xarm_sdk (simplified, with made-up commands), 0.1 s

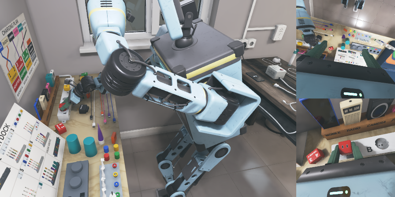R 651 -304 866, 78 0 -63, 0 -100 0, 36. L 362 -35 1269, 0 0 -100, 0 100 0, 110. Base. Camera 393 700 1580, -20 -79 -58, -97 23 2
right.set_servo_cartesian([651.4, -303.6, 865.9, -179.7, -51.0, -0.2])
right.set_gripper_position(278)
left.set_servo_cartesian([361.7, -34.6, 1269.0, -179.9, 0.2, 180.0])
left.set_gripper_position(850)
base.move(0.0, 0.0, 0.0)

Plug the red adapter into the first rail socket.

right.set_servo_cartesian([651.5, -303.6, 851.1, -179.9, -50.0, 0.2])
right.set_gripper_position(205)
left.set_servo_cartesian([363.5, -35.1, 1268.6, -179.9, 0.1, 180.0])
base.move(-0.1, -0.3, 0.0)
